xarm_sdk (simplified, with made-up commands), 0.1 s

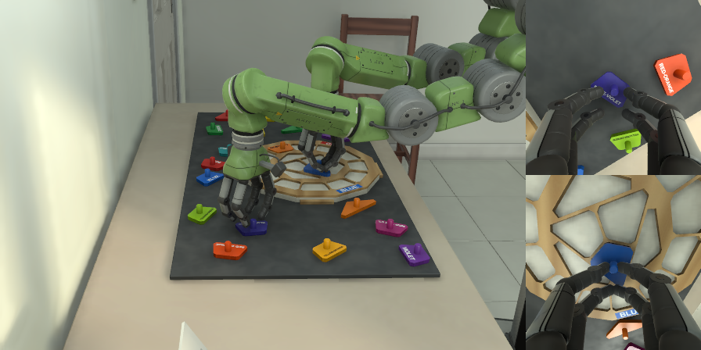R 500 80 51, 0 0 -100, -91 -42 1, 7, tips 18 -11 146, 18 12 145, -18 5 143, -18 -5 143. L 628 338 42, 0 0 -100, 56 83 0, 27, tips 18 21 146, 18 -22 146, -18 -21 146, -18 21 147. Base. Camera 430 1423 632, 14 -90 -42, -99 -16 2
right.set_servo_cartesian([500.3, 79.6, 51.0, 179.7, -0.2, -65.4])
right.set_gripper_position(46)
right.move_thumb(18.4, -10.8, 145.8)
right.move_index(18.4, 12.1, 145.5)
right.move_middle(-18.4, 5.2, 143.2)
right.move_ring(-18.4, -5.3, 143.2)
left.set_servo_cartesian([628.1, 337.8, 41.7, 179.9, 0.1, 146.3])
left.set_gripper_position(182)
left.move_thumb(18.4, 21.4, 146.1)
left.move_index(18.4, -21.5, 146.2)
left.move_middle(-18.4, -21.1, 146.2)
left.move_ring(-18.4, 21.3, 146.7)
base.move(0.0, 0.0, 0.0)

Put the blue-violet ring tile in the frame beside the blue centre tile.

right.set_servo_cartesian([500.8, 79.5, 46.3, 179.7, -0.2, -65.3])
right.set_gripper_position(0)
right.move_thumb(18.4, 5.3, 137.8)
right.move_index(18.4, -10.9, 133.5)
right.move_middle(-18.4, -10.8, 134.2)
right.move_ring(-18.4, 10.8, 134.2)
left.set_servo_cartesian([628.3, 337.9, 36.6, 179.9, 0.1, 146.3])
left.set_gripper_position(183)
left.move_thumb(18.4, 21.7, 146.1)
left.move_index(18.4, -20.8, 146.2)
left.move_middle(-18.4, -20.8, 146.1)
left.move_ring(-18.4, 20.7, 146.1)
base.move(0.1, 0.0, 0.0)
